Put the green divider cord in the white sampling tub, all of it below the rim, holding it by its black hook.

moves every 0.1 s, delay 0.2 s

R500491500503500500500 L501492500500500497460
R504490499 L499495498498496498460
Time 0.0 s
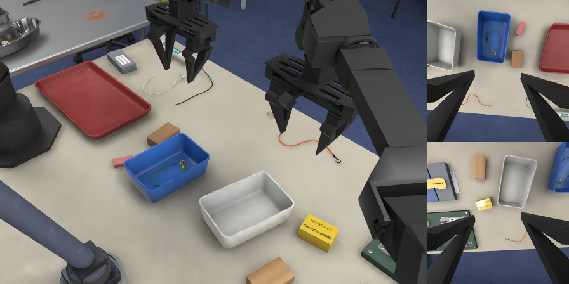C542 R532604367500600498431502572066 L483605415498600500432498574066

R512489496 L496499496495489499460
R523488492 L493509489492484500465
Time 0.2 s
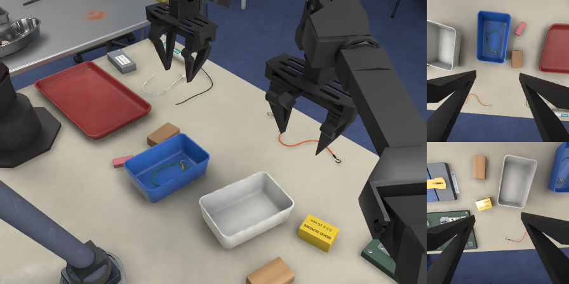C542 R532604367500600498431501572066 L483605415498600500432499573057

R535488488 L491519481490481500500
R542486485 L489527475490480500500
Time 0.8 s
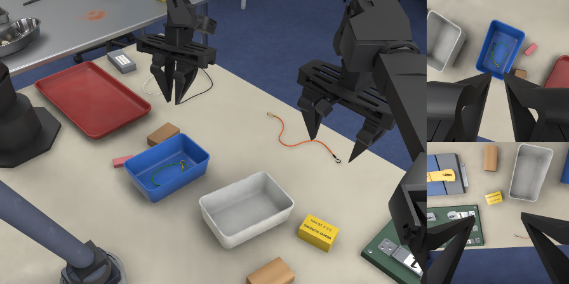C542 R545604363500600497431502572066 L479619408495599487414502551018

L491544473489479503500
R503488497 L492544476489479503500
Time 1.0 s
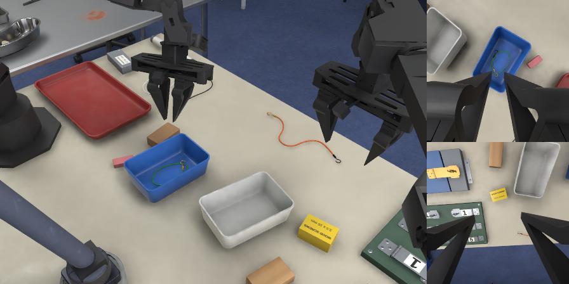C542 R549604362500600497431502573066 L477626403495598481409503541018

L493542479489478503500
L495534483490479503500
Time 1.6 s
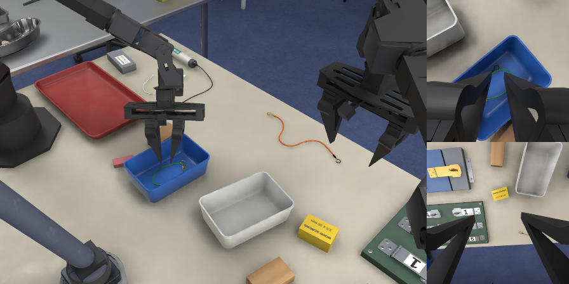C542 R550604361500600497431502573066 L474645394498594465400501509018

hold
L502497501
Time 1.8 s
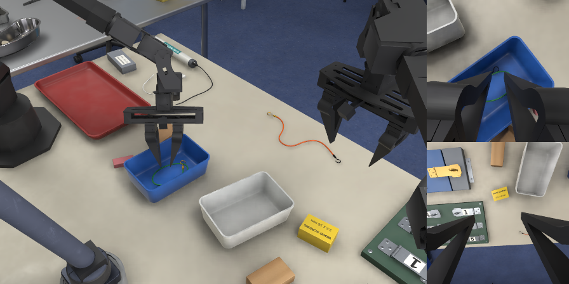C542 R550604361500600497431502573066 L473646394499593464400500505018

L502499499
L501502495499499499500
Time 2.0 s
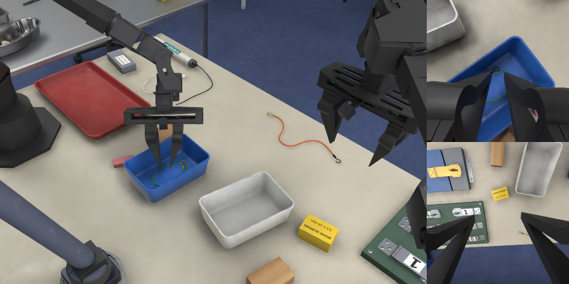C542 R550604361500600497431502573066 L474646394499593463400500504018

L501508490
L501514485498500499500
L500518483498500499500
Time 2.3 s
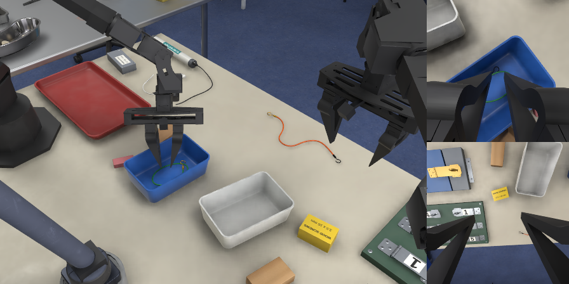C542 R550604361500600497431502573066 L474647394499593463400500503018

L500520486498500499500
L501517490498499499500
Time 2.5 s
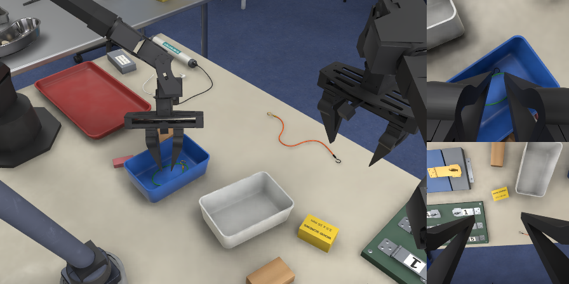C542 R550604361500600497431502573066 L474649392499593463400500503018

L502512493
L502507495
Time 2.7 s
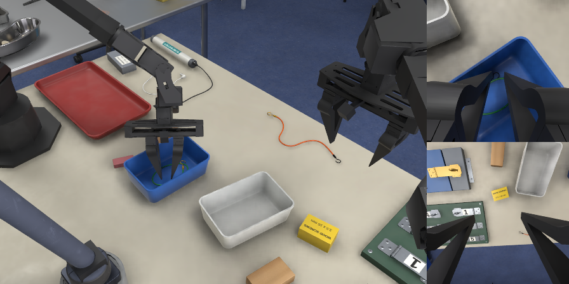C542 R550604361500600497431502573066 L473653390499592462400500503018

hold
hold
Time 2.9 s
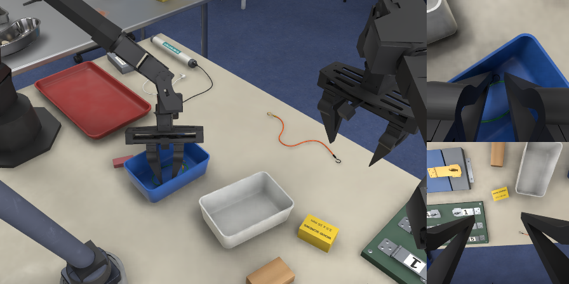C542 R550604361500600497431502573066 L474655389499592461400500502018

hold
hold
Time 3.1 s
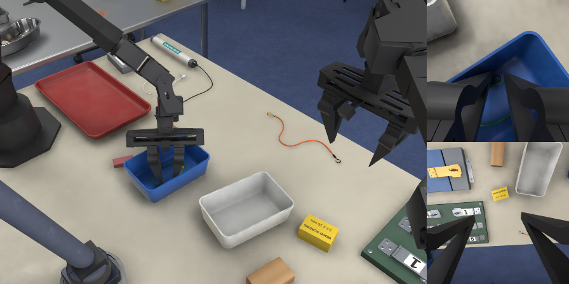C542 R550604361500600497431502573066 L474657389499592461400500501018

L502500499499500499500
L502502501
L503503501
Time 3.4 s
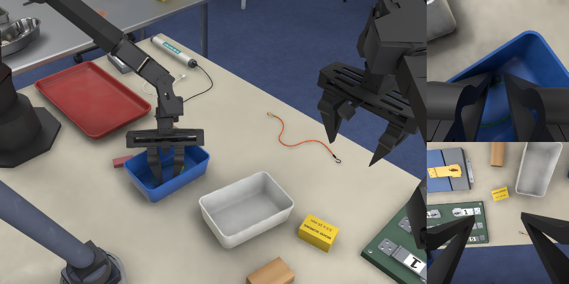C542 R550604361500600497431502573066 L474657389499592461400500501018

L503503502
hold
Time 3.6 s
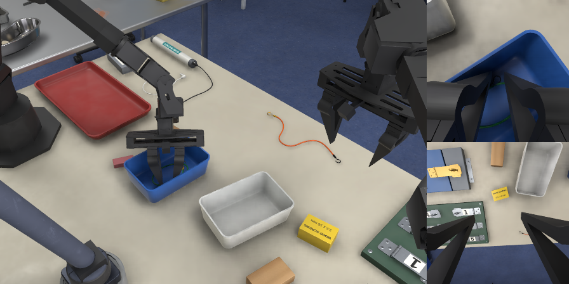C542 R550604361500600497431502573066 L474657388499592461400500502018

hold
hold
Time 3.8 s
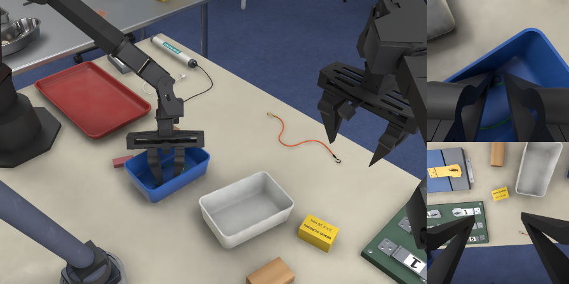C542 R550604361500600497431502573066 L474658388499592460400500502018

L502502502500500500497
hold
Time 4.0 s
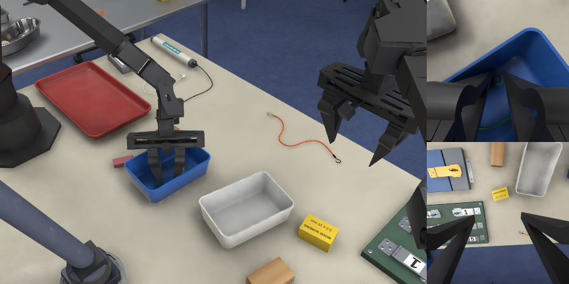C542 R550604361500600497431502573066 L474658388500592460400500501018

hold
L502502503501500499497
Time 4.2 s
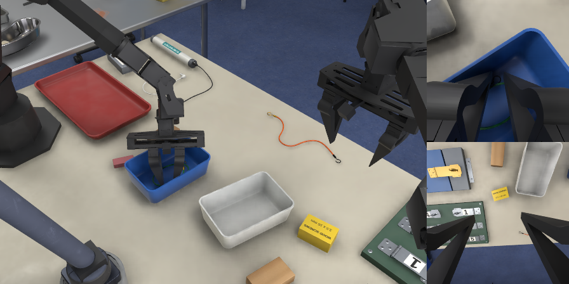C542 R550604361500600497431502573066 L474658388500592460400500501016

hold
L501502503501500499497
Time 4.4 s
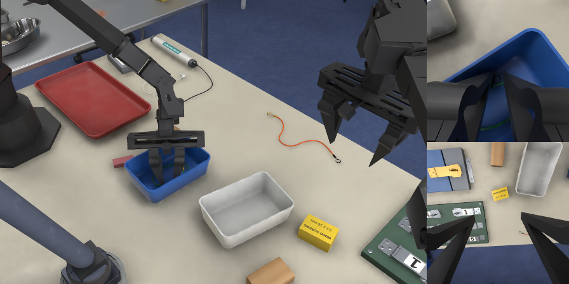C542 R550604361500600497431502573066 L474658388500591460400500501014

hold
L501502503501500500497
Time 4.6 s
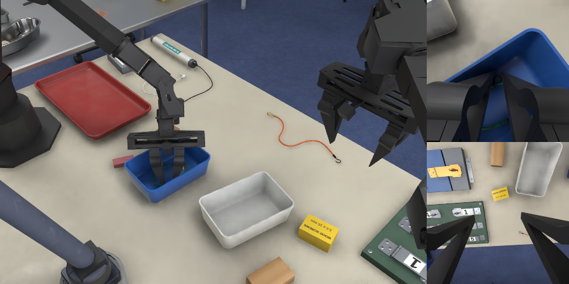C542 R550604361500600497431502573066 L474658388500591460400500501011

hold
hold
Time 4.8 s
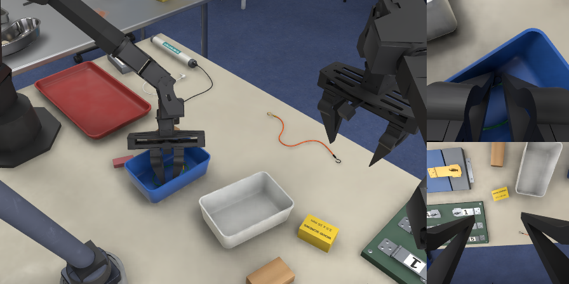C542 R550604361500600497431502573066 L474658388500592460400500501011

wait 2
L506487504500500498500
L511471506499499496500
L511454512499498495500
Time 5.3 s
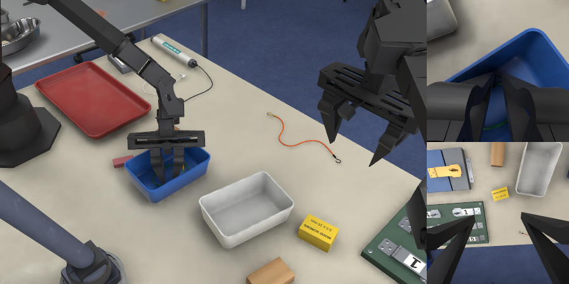C542 R550604361500600497431502573066 L474658388500592460400500501011

L511436517499497494500
L507426517
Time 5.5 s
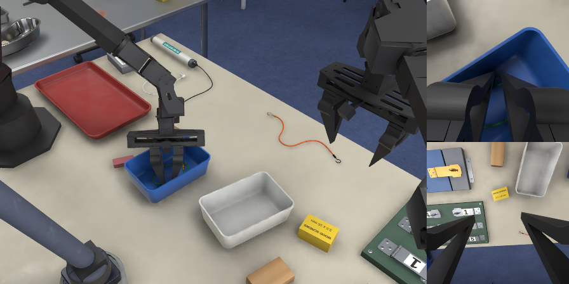C542 R550604361500600497431502573066 L474656389499592460400499501011

L503421514500498496500
L500417506500498496500
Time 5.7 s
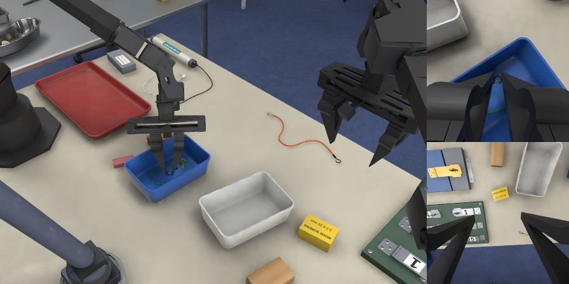C542 R550604361500600497431502573066 L475648392501592460400501500011

L497415500
L496413498501499496500
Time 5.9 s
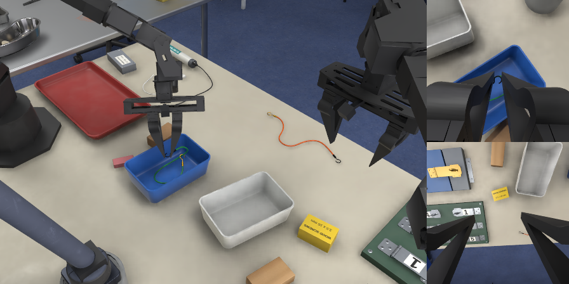C542 R550604361500600497431502573066 L475637394501592460400501499011

L495413498501499496500
L493416497500499496500
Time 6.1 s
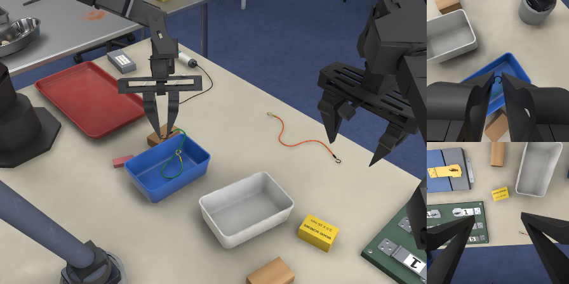C542 R550604361500600497431502573066 L474626394502592460400501497011

L492422497500499496500
L493435496
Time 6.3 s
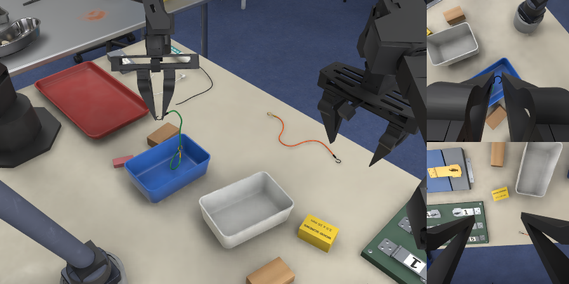C542 R550604361500600497431502573066 L473614394502592461400501496011

L495449496
L497465496499500496500
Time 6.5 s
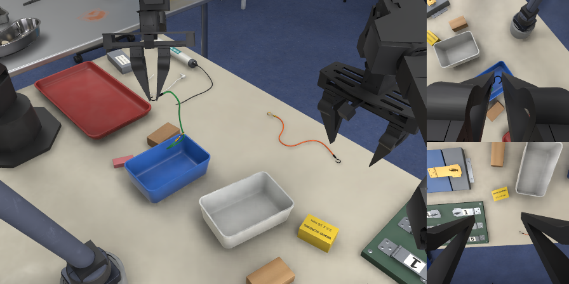C542 R550604361500600497431502573066 L472604394502592462400501495011

hold
hold
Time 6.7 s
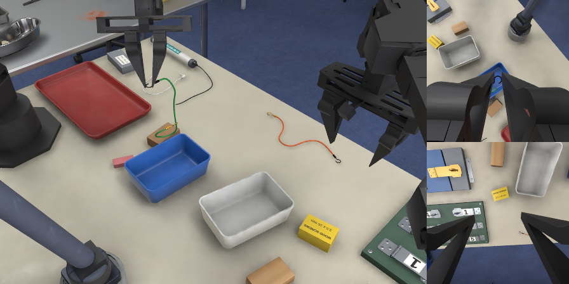C542 R550604361500600497431502573066 L471598394502592462400501496011

hold
hold
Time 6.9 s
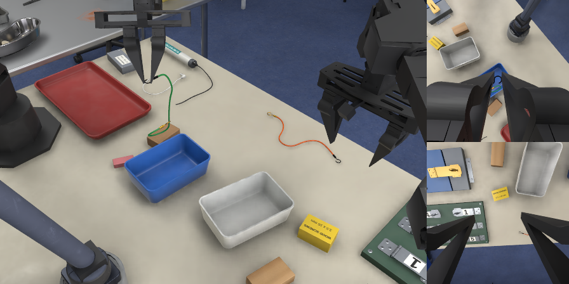C542 R550604361500600497431502573066 L471597394503592462400501496011

hold
hold
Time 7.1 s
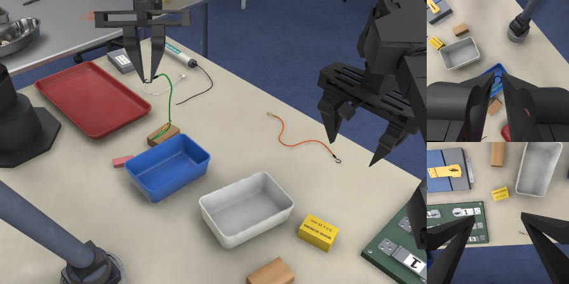C542 R550604361500600497431502573066 L471597394503592462400501496011

hold
hold
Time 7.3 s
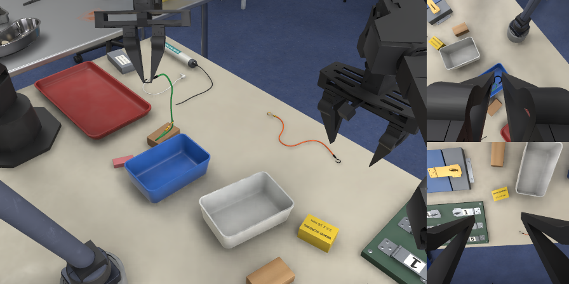C542 R550604361500600497431502573066 L471597394503592462400501496011

hold
hold
